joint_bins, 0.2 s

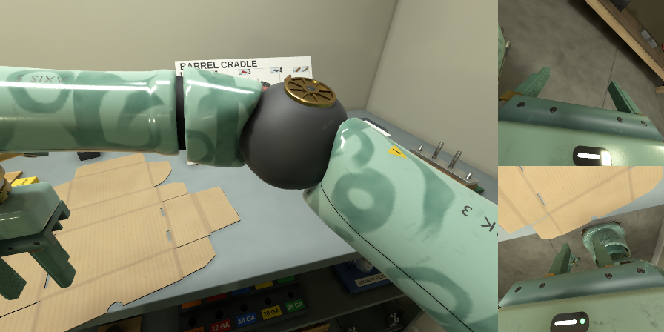R joints 123 -21 -84 66 -117 119 48, 424 181 974, 1 -1 -100, 1 -100 1, 42. L joints -2 26 -47 37 78 -78 46, -113 357 384, -86 -8 -51, -27 91 31, 110. Torso joints 184. Base. Head -14 34. Camera 224 -22 1233, 80 -20 -56, -25 -97 0

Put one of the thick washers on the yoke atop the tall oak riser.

128 129 128 129 128 128 129 98 128 128 128 129 128 128 129 255 128 138 172 128 128 128
